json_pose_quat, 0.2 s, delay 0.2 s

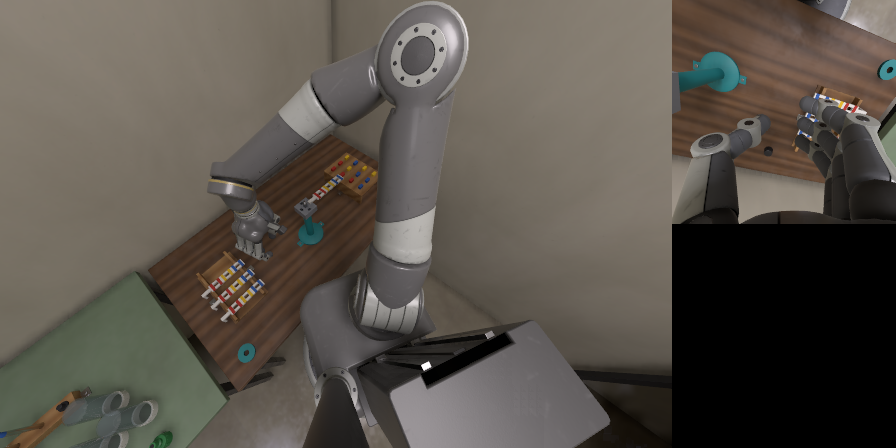R 374 229 224, -2 1 -100, -68 74 2, 36, tips 0 -31 176, 30 29 178, 0 29 178, -30 28 178. Base. Camera 3 133 869, 47 -18 -86, -36 -93 0
{"arm": {"position": [0.374, 0.229, 0.224], "rotation": [0.005, 0.362, -0.932, -0.009], "gripper": 0.036, "thumb": [0.000, -0.031, 0.176], "index": [0.030, 0.029, 0.178], "middle": [0.000, 0.029, 0.178], "ring": [-0.030, 0.028, 0.178]}, "base": [0.000, 0.000, 0.000]}

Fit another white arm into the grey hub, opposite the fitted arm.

{"arm": {"position": [0.330, 0.305, 0.199], "rotation": [0.006, 0.607, -0.795, -0.008], "thumb": [0.000, -0.030, 0.176]}}
